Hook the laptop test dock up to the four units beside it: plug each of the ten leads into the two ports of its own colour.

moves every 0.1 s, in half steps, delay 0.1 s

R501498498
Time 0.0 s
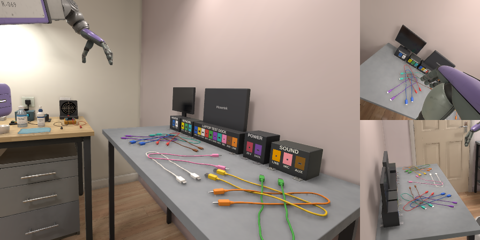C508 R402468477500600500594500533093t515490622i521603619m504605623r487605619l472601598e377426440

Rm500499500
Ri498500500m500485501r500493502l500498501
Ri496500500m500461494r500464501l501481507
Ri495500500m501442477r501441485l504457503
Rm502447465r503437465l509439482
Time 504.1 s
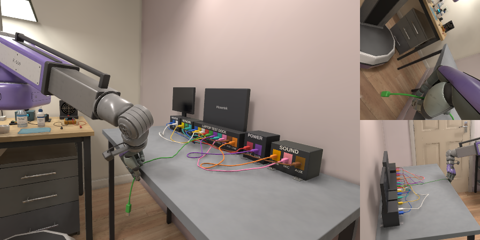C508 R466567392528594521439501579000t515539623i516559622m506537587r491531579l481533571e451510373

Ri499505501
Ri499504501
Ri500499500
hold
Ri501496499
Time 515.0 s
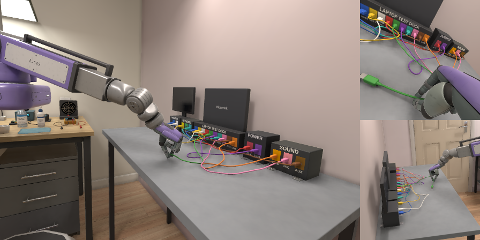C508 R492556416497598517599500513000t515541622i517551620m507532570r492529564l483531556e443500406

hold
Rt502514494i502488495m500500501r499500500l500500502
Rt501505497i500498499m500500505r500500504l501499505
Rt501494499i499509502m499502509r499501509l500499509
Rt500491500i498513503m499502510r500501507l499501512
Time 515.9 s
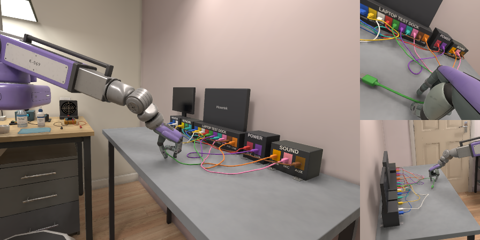C508 R492556416498598518599500512004t515531622i515565623m506535583r492530575l482532568e443500406

R499488502t500499500r499501503l500501502
R497476508500498500500
R492470524501494503500r500500501
R486470545502486504500
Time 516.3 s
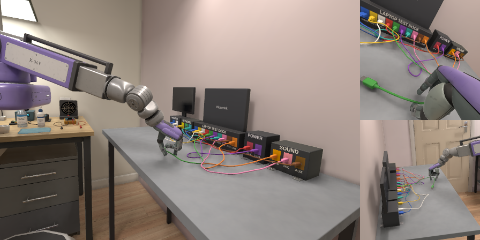C508 R492553417497598518599500513007t515529622i515566623m506536587r491531578l481532570e443498406

R485474559504482505500l501500500
R485480559504482505500
R485486550504484505500
R487490539502488504500
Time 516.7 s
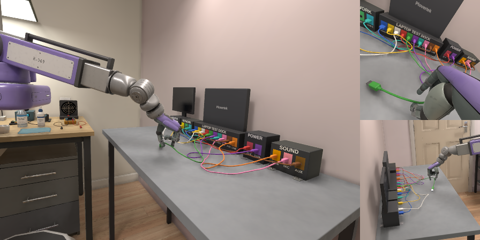C508 R489549428492598519597503525006t515530622i515566623m506536587r491531578l481532570e443494412

R493494526503492502500
R497498512502496501500
hold
R499498497
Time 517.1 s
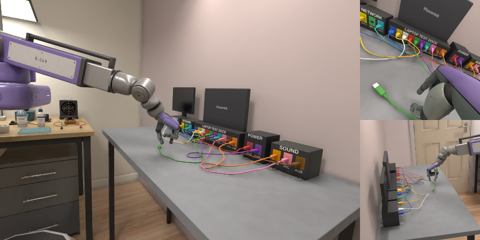C508 R488548433490598519595504530006t515530622i515566623m506536587r491531578l481532570e444493415

hold
hold
hold
R491498511500502500500
R483500523500506500500
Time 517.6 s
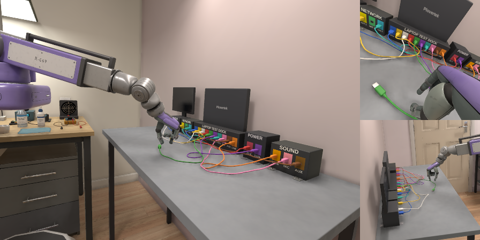C508 R488548433490598520596504529006t515530622i515566623m506536587r491531578l481532570e444493415

R475500532500510500500
R472500537500512500500
R474498534500510500500
R480498525500508500500
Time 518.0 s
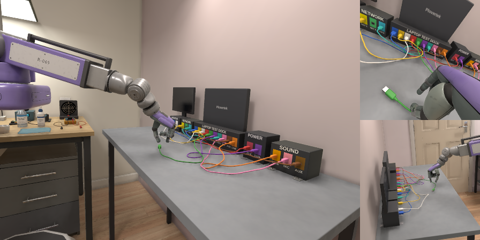C508 R483548439491598520597504523006t515530622i515566623m506536587r491531578l481532570e438492421

R490500513
hold
hold
R498498499
hold
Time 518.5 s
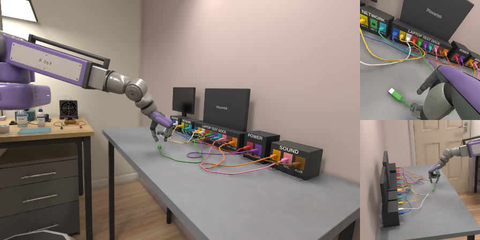C508 R482548442491598520598504520006t515530622i515566623m506536587r491531578l481532570e435492424

R497502508500504500500
R496512518500508500500
R492522528500512500500
R490528534501514498500
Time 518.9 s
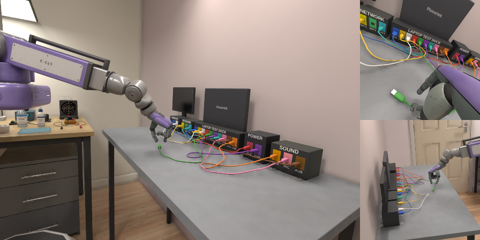C508 R481550444492598521598505517006t515530622i515566623m506536587r491531578l481532570e434493426

R490530531501514498500
R491530525500512500500
R495526516
R497520508
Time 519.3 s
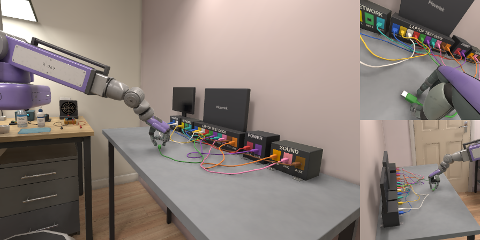C508 R479556450494598521600504508006t515530622i515566623m506536587r491531578l481532570e431498433

R501512503
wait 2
Rt500503500
Rt500505500i500499500
hold
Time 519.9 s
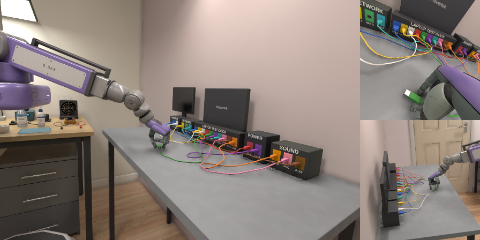C508 R479558451494598521600504508006t515530622i515566623m506536587r491531578l481532570e431500434

Rt500505500
Rt500505500i500498500
Rt500505500i500498500
Rt500505500i500497500
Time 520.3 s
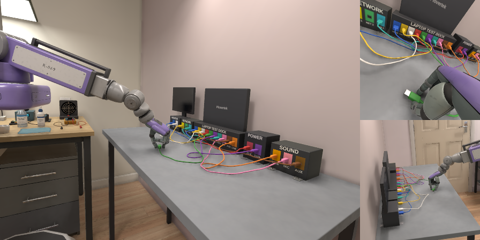C508 R479558451494598521600504508002t515534622i516564622m506536587r491531578l481532570e431500434

Rt500506499i501496499
Ri501495499
Rt500506497
Rt501517493i502486496m500499497r500499496l501499498
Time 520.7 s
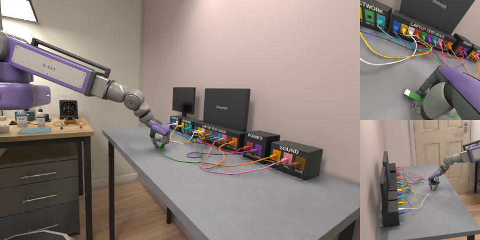C508 R479558451494598521600504508000t516535623i516562622m506536587r491531578l481532570e431500434

Rt503525488i504476492m500498496l502499496
Rt503526487i505473490m500498496r500499496
Ri505473490m500498496r500499496l502500496
Rm500498496r500499496l502500496
Rm500498496r500499496
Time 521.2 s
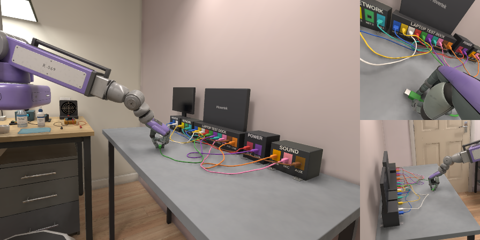C508 R479558451494598521600504508000t516538621i516561622m506534583r492530574l483531566e431500434

Rm500499496r500499496l501499496
R500498500m500499496r500499496l500499496
R500488504m500499496r500499496
R501474510500502500500t503522490i504477492m500499496r500499496l500500497
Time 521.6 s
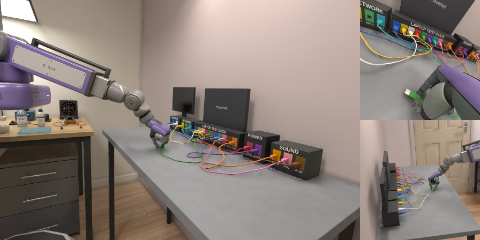C508 R480558451494598521600504508000t516538621i516561622m506533578r492529570l483530561e431500434

R502460527500506500500t501514495i502485496m501499496r500500496
R505452545501510498500t501511496i502488497m501499496r500500496l501501498
R509448569499518497500m500500497
R511448585498524499500t502516493i502487496m500500497r500500497
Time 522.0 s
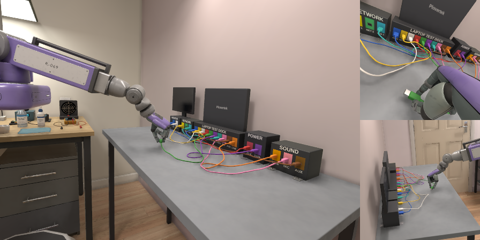C508 R480551456495598522600504504000t515536622i516560622m507531574r492528566l483531558e431495439

R511456592500530500500t503519492i503484495m500501498
R512466590500534500500t503521491i503481494m500501498
R510478582501538498500t503522490i504477492r500501498
R508486574501540498500t504524488i504474490
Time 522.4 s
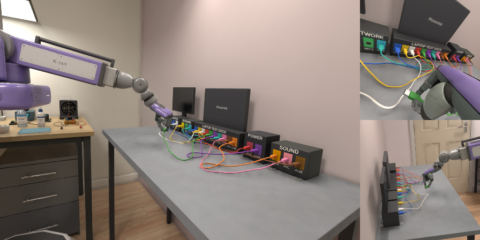C508 R483542474500598521599504484000t515537622i517561622m507532571r492528565l483531556e431488458

R505492567501540498500t504525488i505473490
R506496563502538501500
R506498563502538501500
R507500561500538500500
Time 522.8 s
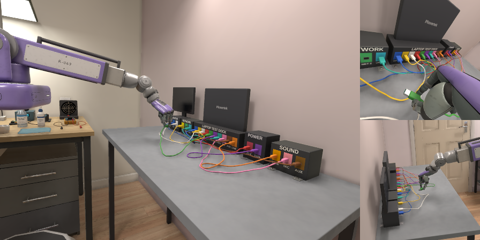C508 R485541488506598520591503458000t516537622i516560622m507532570r492529564l484531556e432487476

R509500562501540498500
R512502560501540498500
R518506558500538500500
R522510556500538500500
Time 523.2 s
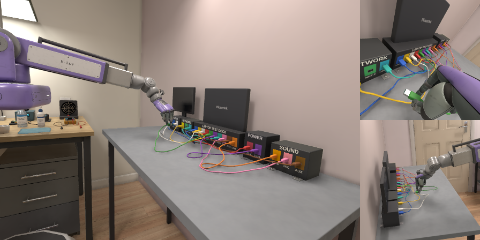C508 R487541501512598518576503435000t516537622i516560622m507532570r492529564l484531556e436487494

R525512551501534498500
R526514545499530497500
R522514533498524499500
R518512523498518499500t503523489i504478492
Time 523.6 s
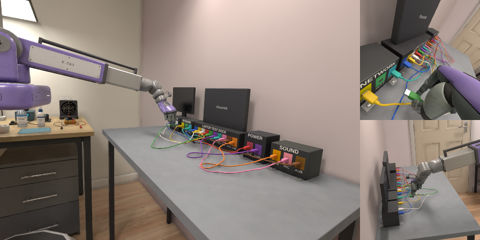C508 R492544511517598514558502419000t516537622i516560622m507532570r492529564l484531556e444490510

R510506511t503520491i503480494
Rt502512495i502489497m500500499
Rt502511496
hold
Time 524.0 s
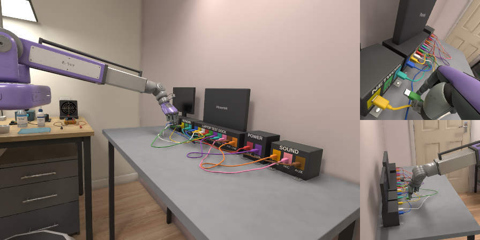C508 R495546515518598512551501414000t516537622i516560622m507533570r492529564l484531556e448492516

Rt502513495
hold
R499496497500502500500
R500496496
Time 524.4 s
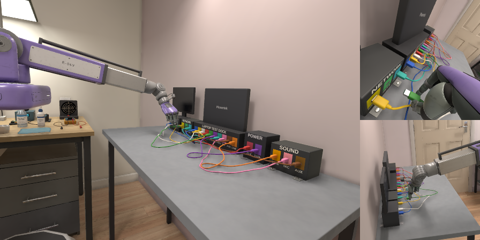C508 R495546515518598512551501414000t516536622i516560622m507532569r492529564l484531556e448492516

hold
R500498496
hold
hold
hold
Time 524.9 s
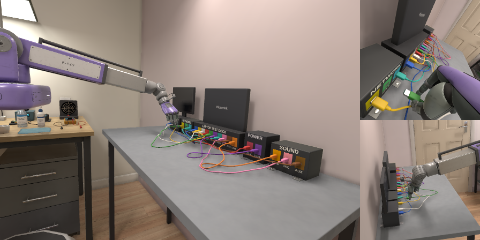C508 R495545514518598512551501414000t516536622i516560622m507532569r492529564l484531556e449492516

R508500503502502501500
R515504510503504502500
R524506515503504502500
R525506516503504502500
R520504513503504502500
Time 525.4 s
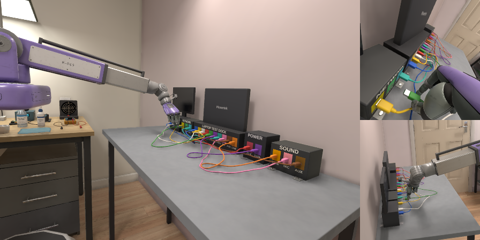C508 R498546516517598513549503413000t516536622i516560622m507532569r492529564l484531556e452493517

R514502508502504501500
R508500503
hold
hold
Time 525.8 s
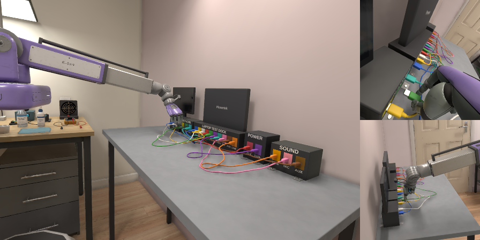C508 R501547519517598513547504412000t516536622i516560622m507532569r492529564l484531556e456493520

hold
R505498503502500501500
R510498506503502502500
R513498506
R510496504
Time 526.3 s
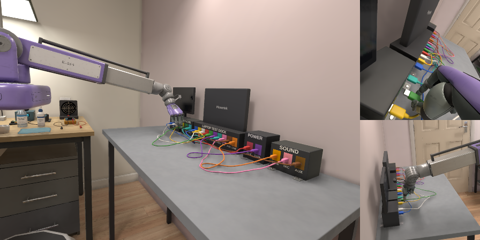C508 R502548519516598514546505412000t516536622i516560622m507532569r492529564l484531556e458493521

R506496501
R503496502
R503498502
R503498502
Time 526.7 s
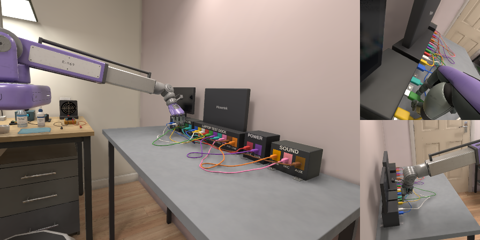C508 R504547520516598514546506411000t516536622i516560622m507532569r492529564l484531556e460493521

R503498499
Rt503514495i501488497l500500501
Rt504517493i502486496
Rt505520492i503483495
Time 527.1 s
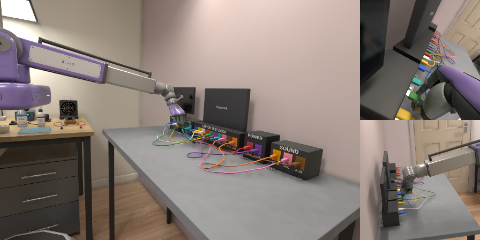C508 R504548521516598514546506411000t515536622i516560622m507532569r492529564l483531556e460493522

Rt505522490i503480493
Rt506529485i505473489m500500501
Rt506531483i506471487
R499498497503500495500t506532483i506469486
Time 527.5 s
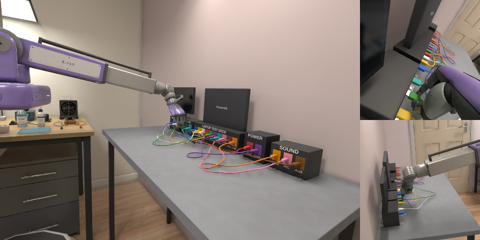C508 R504548521516598514546506411000t516537622i516560622m507532569r492529564l483531556e460493522

R499498497510500485500
R498500499511502483500
R502500501t506529485i505472488m500500499
R507500504502504497500t506532483i506469486
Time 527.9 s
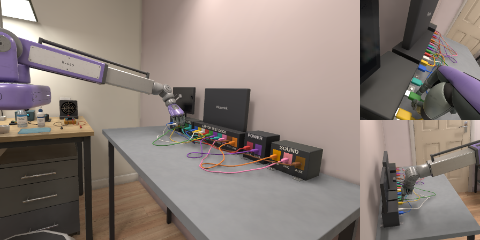C508 R504548521523595519546506411000t516537622i516560622m507532570r492529564l483531556e457494520

R507500507503504499500
R507500507
R508498505
R510498506500502500500
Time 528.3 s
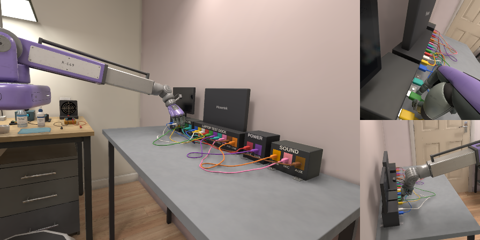C508 R505548522525595519544507410000t515538622i516560622m507532570r492529564l483531556e458495521

R512500507
R514500508501502498500
R512500507501502498500
R510500506t509530484
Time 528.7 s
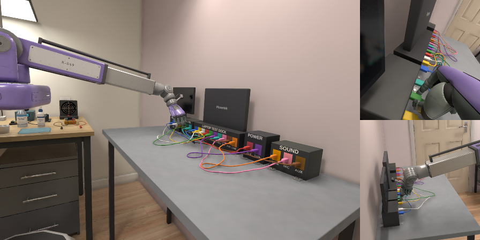C508 R507548522525595519543507410000t513538621i516561622m507532570r492529564l483531556e459495522

hold
hold
R510500506t511527486i506470488
Rt511523489i505474491
R503500502t511520491i504477492
